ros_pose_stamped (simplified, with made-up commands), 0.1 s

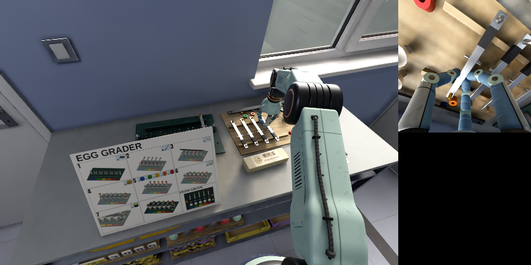R 602 -297 34, -1 0 -100, -1 100 0, 10, tips 0 -17 147, 9 7 144, -7 8 143. Base. Head -15 48. Camera 45 190 704, 65 -17 -74, -26 -97 0
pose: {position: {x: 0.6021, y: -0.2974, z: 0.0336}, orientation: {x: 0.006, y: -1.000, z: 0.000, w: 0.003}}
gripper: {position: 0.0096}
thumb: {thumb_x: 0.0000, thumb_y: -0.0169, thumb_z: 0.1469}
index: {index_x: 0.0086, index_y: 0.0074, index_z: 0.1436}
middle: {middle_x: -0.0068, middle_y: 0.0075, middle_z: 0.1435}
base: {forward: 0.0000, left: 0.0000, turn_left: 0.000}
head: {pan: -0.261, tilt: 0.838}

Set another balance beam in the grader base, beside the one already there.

pose: {position: {x: 0.6023, y: -0.2975, z: 0.0575}, orientation: {x: 0.006, y: -1.000, z: -0.001, w: 0.002}}
gripper: {position: 0.0000}
thumb: {thumb_x: 0.0000, thumb_y: -0.0016, thumb_z: 0.1399}
index: {index_x: 0.0068, index_y: -0.0024, index_z: 0.1405}
middle: {middle_x: -0.0058, middle_y: -0.0040, middle_z: 0.1403}
base: {forward: 0.0000, left: -0.0001, turn_left: 0.000}
